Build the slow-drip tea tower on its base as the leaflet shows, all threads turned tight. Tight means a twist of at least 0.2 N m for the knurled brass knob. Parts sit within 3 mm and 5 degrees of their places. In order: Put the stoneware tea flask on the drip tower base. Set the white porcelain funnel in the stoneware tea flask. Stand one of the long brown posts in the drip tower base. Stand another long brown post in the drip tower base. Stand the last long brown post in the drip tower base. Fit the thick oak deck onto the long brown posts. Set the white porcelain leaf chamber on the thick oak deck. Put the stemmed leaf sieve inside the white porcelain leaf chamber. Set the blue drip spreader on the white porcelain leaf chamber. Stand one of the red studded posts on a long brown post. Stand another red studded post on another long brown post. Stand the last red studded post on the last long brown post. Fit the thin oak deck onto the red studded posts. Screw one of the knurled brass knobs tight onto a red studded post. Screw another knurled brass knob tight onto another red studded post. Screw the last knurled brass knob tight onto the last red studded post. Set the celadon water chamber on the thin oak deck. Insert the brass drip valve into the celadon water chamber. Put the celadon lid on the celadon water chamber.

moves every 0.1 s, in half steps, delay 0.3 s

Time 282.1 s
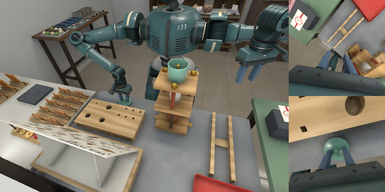C544 R456667422499600500406499535036e402579462 L589590363500600499401500483041e651562394

hold
hold
hold
hold
hold
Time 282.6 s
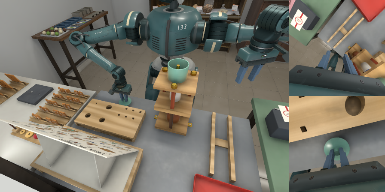C544 R456667422499600500406499535017e402579462 L589590363500600499401500483041e651562394

R503486500
R507468496
R521444488
R537424478e505468462
R550406471
R556396466
R559394466
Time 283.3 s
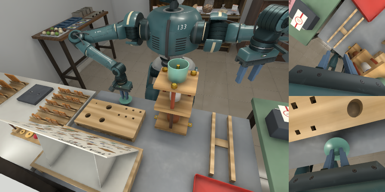C544 R459658421499600500407499536017e401577461 L589590363500600499401500483041e651562394

R559394466e527440433
R559394466e537432434
R559392466
R559392466
R559394466
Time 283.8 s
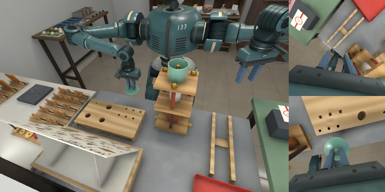C544 R475630412499600500406499535017e406564444 L589590363500600499401500483041e651562394

R559394466
R559394466
R559394466
R559396466e563438470
R560398465
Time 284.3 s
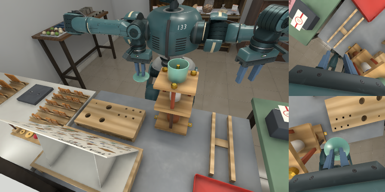C544 R490601403499600500406499535017e419547430 L589590363500600499401500483041e651562394

R562404466
R562426466
R562450463
R570474458
R580492454
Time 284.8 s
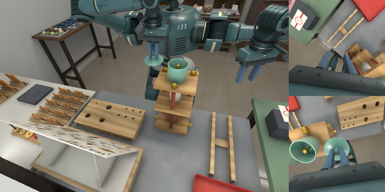C544 R507575395499600501406499535017e436532422 L589590363500600499401500483041e651562394

R573502458
R554502467
R532502481
R517502489
R507504496
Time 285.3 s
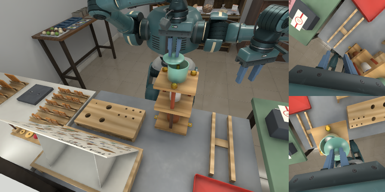C544 R526570384499600501406499535017e456528414 L589590363500600499401500483041e651562394

R501504499
hold
hold
hold
R500508500499500501500
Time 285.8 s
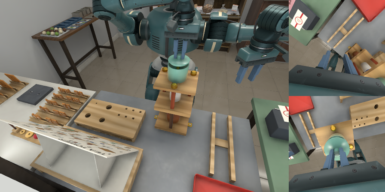C544 R529571382500600500406499535017e461528412 L589590363500600499401500483041e651562394

R501516501497500503500
R501520501
R500520500
R500512500
hold
hold
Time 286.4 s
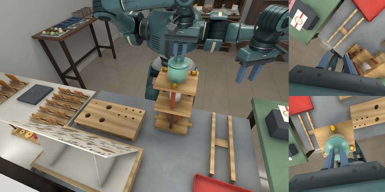C544 R529574382498600499406499535017e461529411 L589590363500600499401500483041e651562394

R500504500500500500519
hold
hold
hold
hold
hold
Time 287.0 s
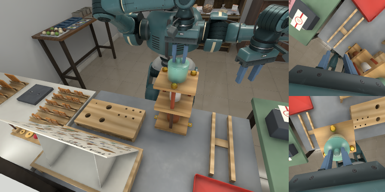C544 R529576382499600499406499535031e461529411 L589590363500600499401500483041e651562394

R500492500
R500480500
R500464500
R500448500
R494452503
R487468507
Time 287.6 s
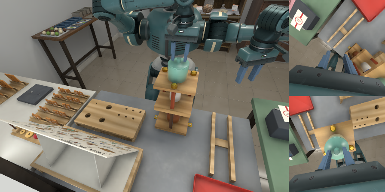C544 R529573382498600499406499535036e461529411 L589590363500600499401500483041e651562394

R469486513
R446496521
R423498532
R402500542501500499500
R392500546
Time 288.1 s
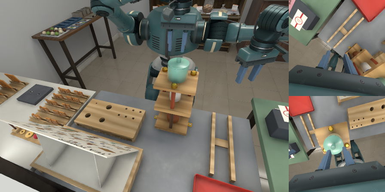C544 R525564384499600499406499535036e459525414 L589590363500600499401500483041e651562394

R389502549503500500500
R389502549e409516573
R389500549e417508590
R396498544e427514586
R407500539e439526569
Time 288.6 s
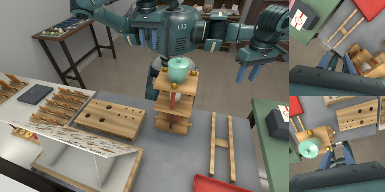C544 R498564395499600500406500535036e435529425 L589590363500600499401500483041e651562394

R429502530503500500500e456522556
R453500520e475506546
R473498512e489496532
hold
hold
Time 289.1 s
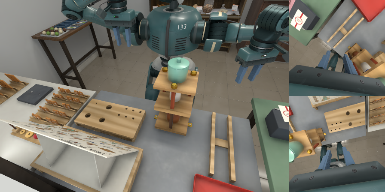C544 R474564405500600500406500535036e417534446 L589590363500600499401500483041e651562394

hold
hold
hold
hold
hold
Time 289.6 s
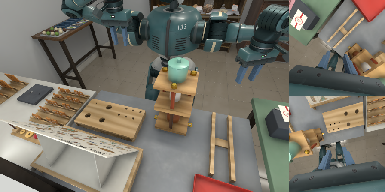C544 R471564406499600501406499535036e415533450 L589590363500600499401500483041e651562394

hold
hold
hold
hold
hold
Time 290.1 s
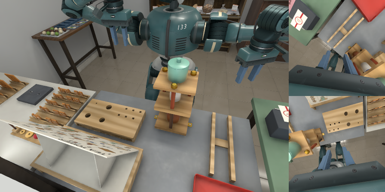C544 R471564406499600501406499535036e415533450 L589590363500600499401500483041e651562394

hold
hold
hold
hold
hold
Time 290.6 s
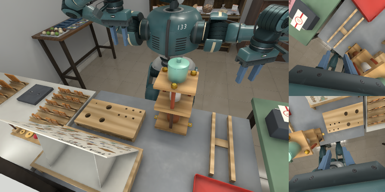C544 R471564406499600501406499535036e415533450 L589590363500600499401500483041e651562394

done
